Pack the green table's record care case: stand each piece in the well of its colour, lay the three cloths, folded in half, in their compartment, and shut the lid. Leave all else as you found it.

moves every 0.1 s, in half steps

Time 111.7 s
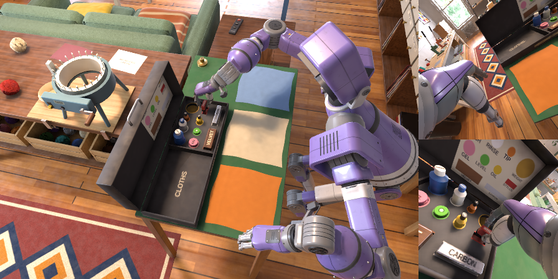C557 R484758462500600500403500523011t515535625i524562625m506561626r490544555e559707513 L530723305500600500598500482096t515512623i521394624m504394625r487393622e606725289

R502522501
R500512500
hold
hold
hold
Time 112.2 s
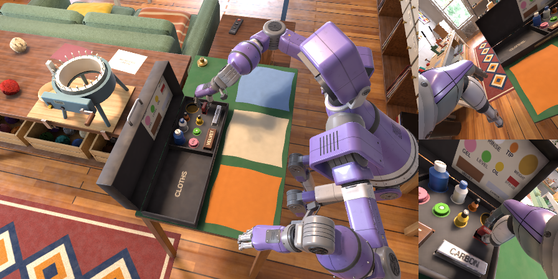C557 R484760462500600499403500523011t515535625i524562625m506561626r490544555e559709513 L530723305500600500598500482096t515512623i521394624m504394625r487393622e606725289

R502500501500496500500
R506502501500488500500
R506504501500486500500
R504504500
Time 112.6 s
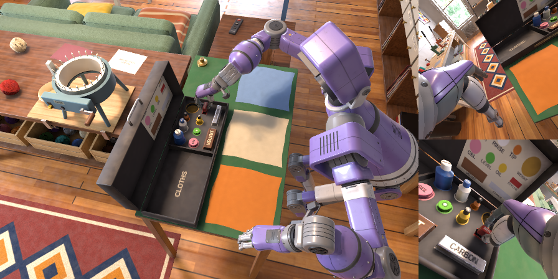C557 R485761462499600499401500516011t515535625i524562625m506561626r490544555e560709515 L530723305500600500598500482096t515512623i521394624m504394625r487393622e606725289

R500506500
R500506500
R500506500
R500506500
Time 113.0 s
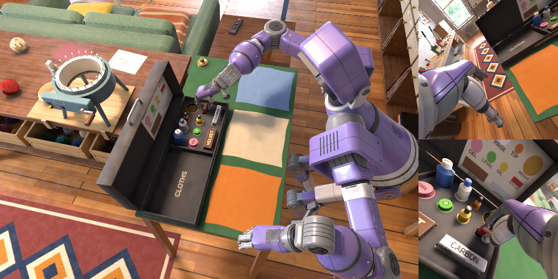C557 R485762462499600499401500516011t515535625i524562625m506561626r490544555e560710515 L530723305500600500598500482096t515512623i521394624m504394625r487393622e606725289

R500508500
R500508500
R502510501
R500508500
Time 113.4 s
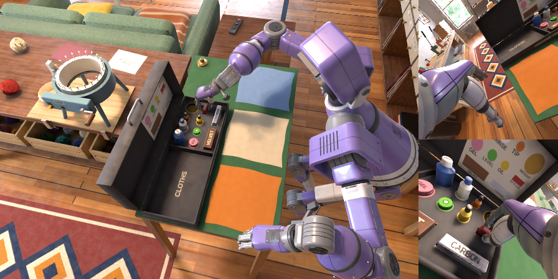C557 R485763462499600499401500516011t515535625i524562625m506561626r490544555e560711515 L530723305500600500598500482096t515512623i521394624m504394625r487393622e606725289

R503506499
R501506498
R500506500
hold
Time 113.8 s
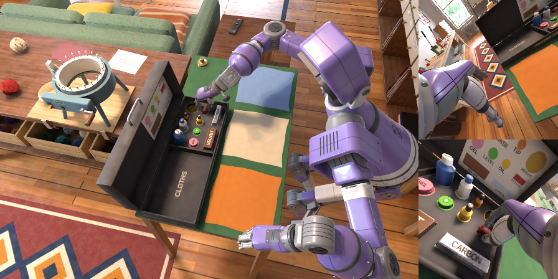C557 R485765462499600499401500516011t515535625i524562625m506561626r490544555e560711515 L530723305500600500598500482096t515512623i521394624m504394625r487393622e606725289

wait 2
Rt500507498i500497499m500496498
Rt499500500i500499500m500499500
Rt500499500i500501500m500501500
Rt500498500i500502500m500502500
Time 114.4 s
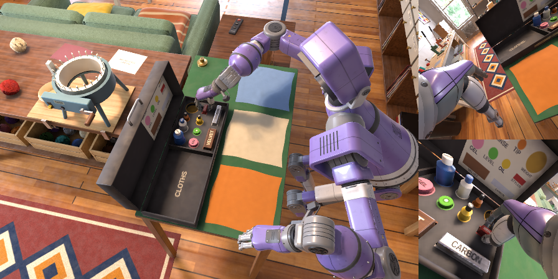C557 R485764462499600499401500516014t515533625i524563625m506561626r490544555e560711515 L530723305500600500598500482096t515512623i521394624m504394625r487393622e606725289

Rt500498500i500503500m500502500
Rt500498500i500503500m500503500
Rt500494500i500505500m500505500r500498504
Ri500503500m500504499r500499505
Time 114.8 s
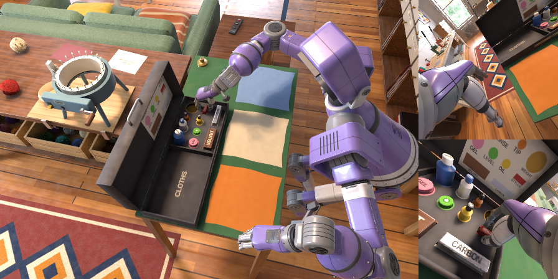C557 R485764462500600499401500516020t515531625i524567625m506565626r490543556e560711515 L530723305500600500598500482096t515512623i521394624m504394625r487393622e606725289

Rt500496499i500501500r500499505
Ri500499500r500499506
hold
Ri500499500r500499504
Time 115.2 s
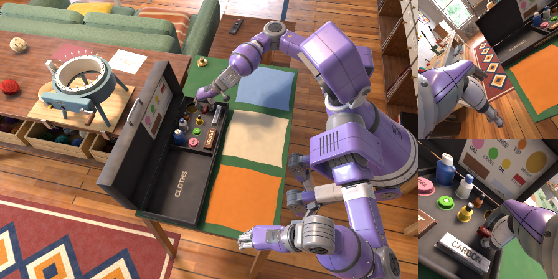C557 R485764462500600499401500516026t515527624i524567625m506567625r490541563e560711515 L530723305500600500598500482096t515512623i521394624m504394625r487393622e606725289

Rr500499503
hold
hold
R500484500t500495500i500505500m500504500
R502468501
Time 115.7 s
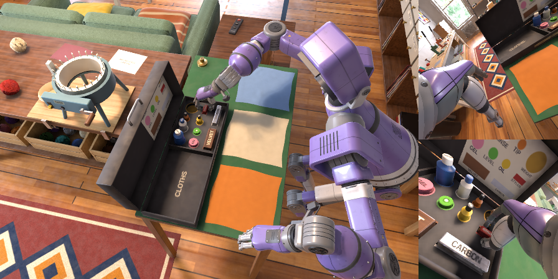C557 R485764462500600499401500516027t515526624i524568625m506568625r490540566e560711515 L530723305500600500598500482096t515512623i521394624m504394625r487393622e606725289

R501448507i500504500
R499440517
R495450546501502498500
R495474576
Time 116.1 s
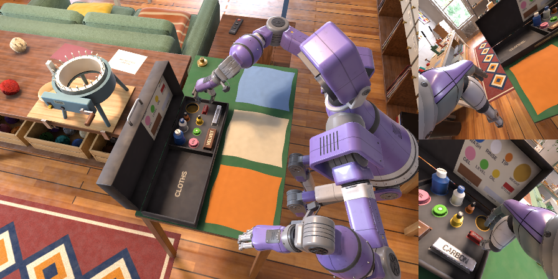C557 R485753466500600500401500517034t515522624i524571625m506571625r490540566e562706517 L530723304500600500598500482096t515512623i521394624m504394625r487393622e606725289

R494492593500504500500
R495498596e538498532
R494500593500502500500e539500530
R494500593500504500500e536502527
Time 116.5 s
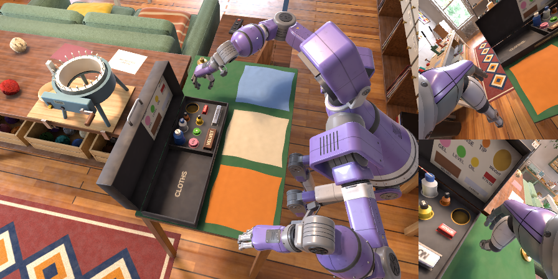C557 R484752486500600500402500519035t515522624i524571625m506571625r490540566e571706524 L530723305500600500598500482096t515512623i521394624m504394625r487393622e606725289

R494500593e532502523
R492500597500504500500 Le504496500
R494500593
R494500593502504501500
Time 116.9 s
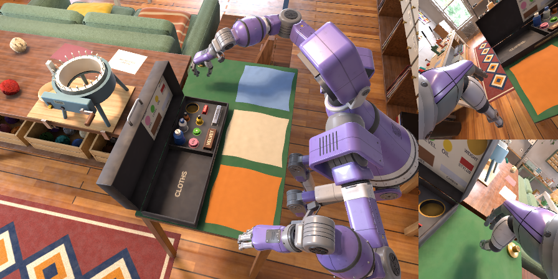C557 R482751506500600499402500521035t515522624i524571625m506571625r490540566e577706527 L530723305500600500598500482096t515512623i521394624m504394625r487393622e606725289

R494502593503504499500
R494500593
R494500593500504500500
R494500593
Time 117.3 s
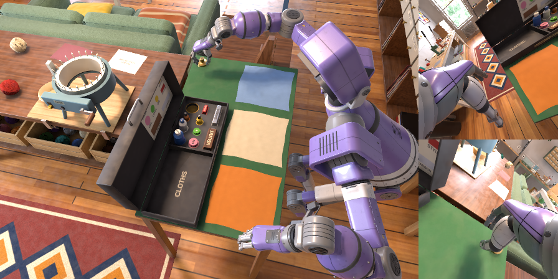C557 R481752525500600500403500524035t515522624i524571625m506571625r490540566e579707529 L530723305500600500598500482096t515512623i521394624m504394625r487393622e606725289

R495500587500504500500
R494504574
R496512555
R498524539
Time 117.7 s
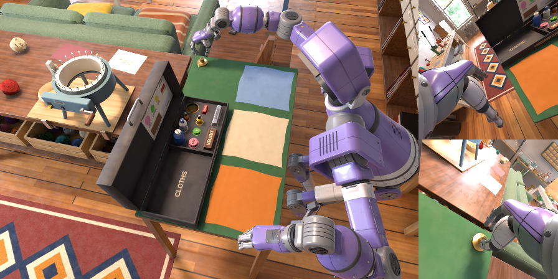C557 R480753541501600500403501525035t515522624i524571625m506571625r490540566e577708528 L530723305500600500598500482096t515512623i521394624m504394625r487393622e606725289

R499528522502502501500
R499526506
hold
R500506500
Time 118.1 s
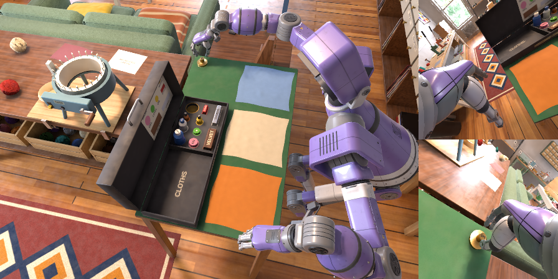C557 R480758544500600500403500526035t515522624i524571625m506571625r490540566e577710528 L530723305500600500598500482096t515512623i521394624m504394625r487393622e606725289

hold
hold
R500512500
R500522500
R499530502
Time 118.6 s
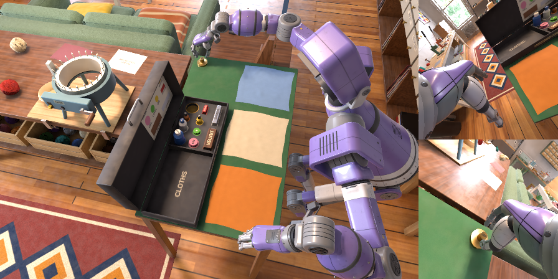C557 R480760544500600500403500526035t515522624i524571625m506571625r490540566e577711528 L530723305500600500598500482096t515512623i521394624m504394625r487393622e606725289

R499530502
R501526503498500499500
R501518503
R500510500
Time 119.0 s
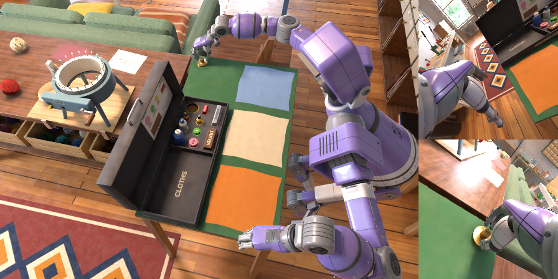C557 R480765544501600500404501526035t515522624i524571625m506571625r490540566e577714527 L530723305500600500598500482096t515512623i521394624m504394625r487393622e606725289

hold
hold
hold
Rt500504500i500496500m500496500
hold
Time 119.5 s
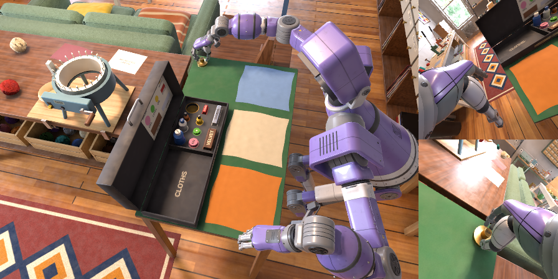C557 R480766544501600500403501526031t515523624i524570625m506570625r490540566e577714527 L530723305500600500598500482096t515512623i521394624m504394625r487393622e606725289

Rt500504500i500496500m500496500
Rt500504500i500496500m500496500
Ri500496500m500496500
Rt500503500i500496500m500496500
